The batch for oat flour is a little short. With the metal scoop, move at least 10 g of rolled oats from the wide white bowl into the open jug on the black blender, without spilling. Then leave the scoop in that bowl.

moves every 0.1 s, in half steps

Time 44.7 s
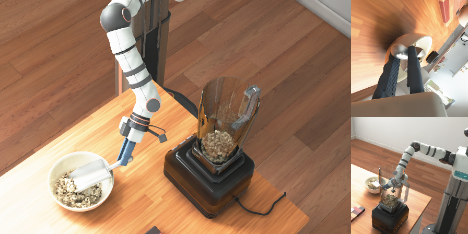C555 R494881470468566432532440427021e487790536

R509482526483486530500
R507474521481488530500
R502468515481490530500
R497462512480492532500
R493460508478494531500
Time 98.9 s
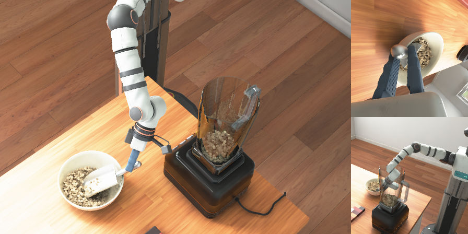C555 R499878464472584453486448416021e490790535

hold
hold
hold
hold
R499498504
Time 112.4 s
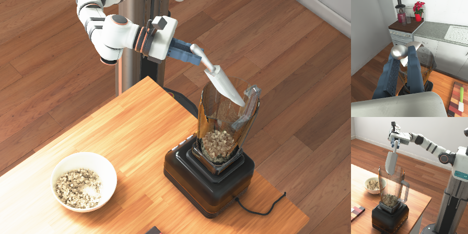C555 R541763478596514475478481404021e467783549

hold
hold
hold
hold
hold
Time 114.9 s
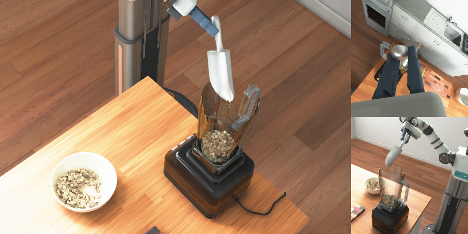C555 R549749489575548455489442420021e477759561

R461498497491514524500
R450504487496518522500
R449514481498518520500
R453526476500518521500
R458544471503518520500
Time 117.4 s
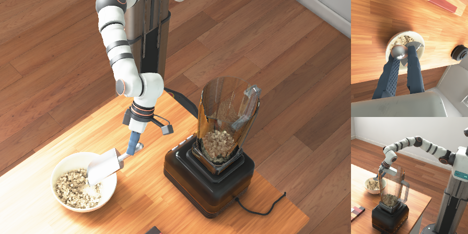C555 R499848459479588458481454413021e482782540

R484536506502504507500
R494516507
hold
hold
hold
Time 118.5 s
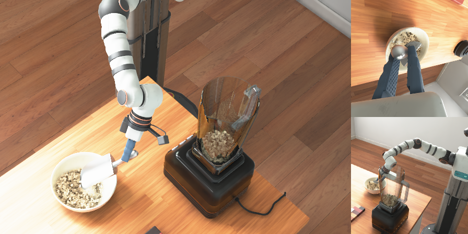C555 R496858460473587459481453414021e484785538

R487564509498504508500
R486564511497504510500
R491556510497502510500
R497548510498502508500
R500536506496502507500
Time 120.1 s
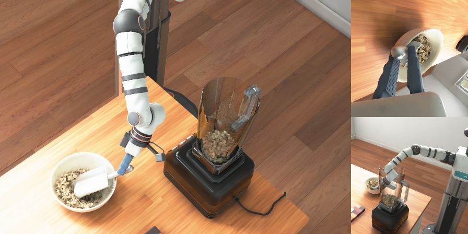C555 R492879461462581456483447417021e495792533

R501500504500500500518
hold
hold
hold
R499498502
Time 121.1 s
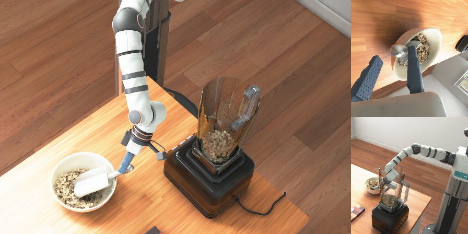C555 R493877462462581456484447417058e494791533

R514448517502502501500
R515430519504504501500
R515416521504506501500
R513414520504506501500
R510420517506506502500
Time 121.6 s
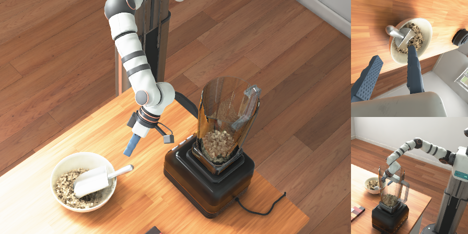C555 R497857466460583460481450415058e488782538

R506442514
R504466509502504501500
R503484505
hold
hold
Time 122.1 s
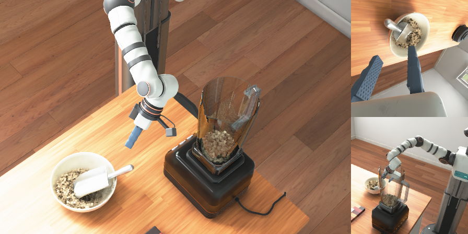C555 R498850468459583463479452415058e488779540

hold
hold
hold
hold
hold
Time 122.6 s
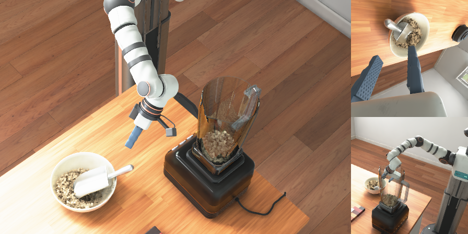C555 R498850468459583463479452415058e488779540

hold
hold
hold
hold
hold
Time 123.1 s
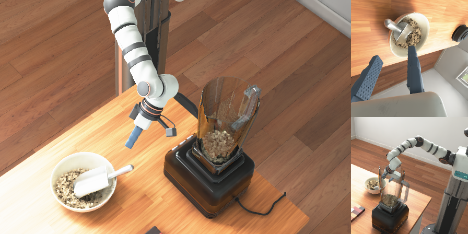C555 R498850468459583463479452415058e488779540

done
